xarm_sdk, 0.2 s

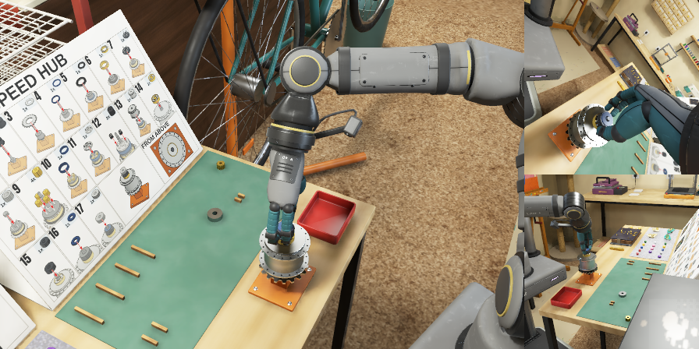R 375 139 126, 0 -1 -100, -46 89 -1, 29, tips 12 19 105, 20 60 105, 4 60 105. Camera 14 538 722, 53 -51 -68, -69 -72 1
arm.set_servo_cartesian([374.6, 138.9, 126.5, -179.6, 0.0, -152.4])
arm.set_gripper_position(302)
arm.move_thumb(12.4, 18.5, 104.7)
arm.move_index(20.2, 59.7, 105.3)
arm.move_middle(4.4, 59.7, 105.2)

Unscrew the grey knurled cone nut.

arm.set_servo_cartesian([374.6, 138.7, 126.9, -180.1, 0.0, -191.0])
arm.set_gripper_position(304)
arm.move_thumb(12.5, 18.1, 104.7)
arm.move_index(20.2, 60.1, 105.3)
arm.move_middle(5.4, 59.7, 105.2)
